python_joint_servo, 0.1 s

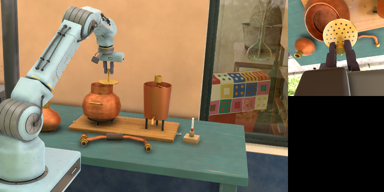R joints -72 43 21 65 -36 73 -17, 144 655 275, 1 20 -98, 100 -2 1, 17. Torso joints 496. Camera 639 -1081 669, -18 95 -27, 98 20 5
arm.servo_j([-1.258, 0.757, 0.360, 1.137, -0.629, 1.281, -0.303])
arm.gripper.move(0.017)
torso.move(0.496)

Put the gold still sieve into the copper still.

arm.servo_j([-1.270, 0.766, 0.361, 1.117, -0.633, 1.293, -0.307])
arm.gripper.move(0.000)
